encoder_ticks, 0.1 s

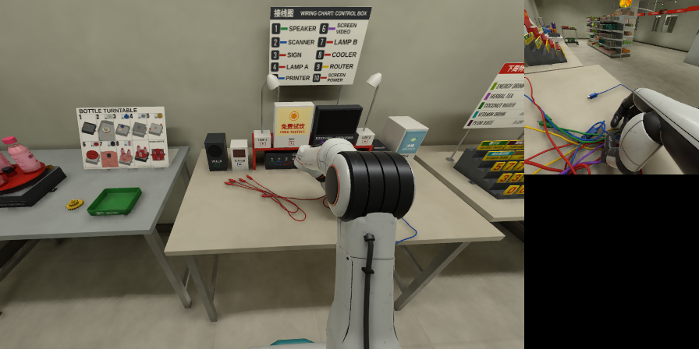R joints 4 27 96 -74 88 138, 626 -240 28, 35 -37 -86, -72 -69 0, 6, tips 24 48 154, 25 88 157, 9 62 106, -14 57 94, -30 56 84. Torso joints 341. Base. Head -3 37. Camera 29 152 622, 80 -4 -60, -5 -100 0
2096,2350,3137,1205,3047,3619,6,24,48,154,25,88,157,9,62,106,-14,57,94,-30,56,84,341,0,0,2048,2015,2468

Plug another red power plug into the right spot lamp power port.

2096,2377,3107,1207,3079,3624,6,24,48,154,25,88,157,9,62,106,-14,57,94,-30,56,84,341,0,0,2048,2015,2468
